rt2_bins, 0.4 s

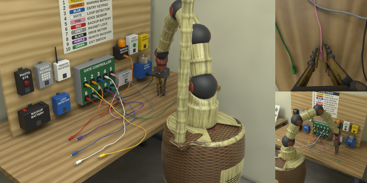R 577 -244 780, 2 -6 -100, 98 22 1, 12. Base. Camera -887 1087 1733, 71 -55 -43, -61 -79 0

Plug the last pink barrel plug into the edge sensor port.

0 137 125 167 128 128 160 254 128 128 128
